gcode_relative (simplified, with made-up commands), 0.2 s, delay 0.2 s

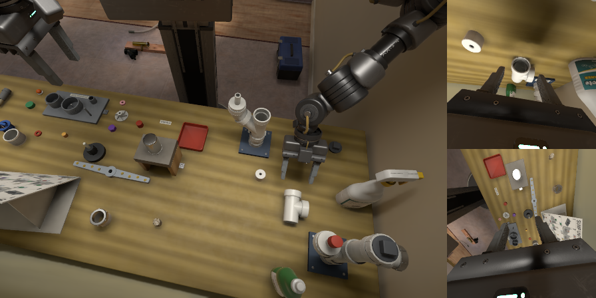R 420 -140 402, 0 0 -100, 98 -18 0, 55. L 506 382 77, 55 -3 -83, 18 98 9, 68. Base. Camera 746 179 723, -45 -2 -89, -4 100 -1

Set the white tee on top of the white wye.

G4 P0
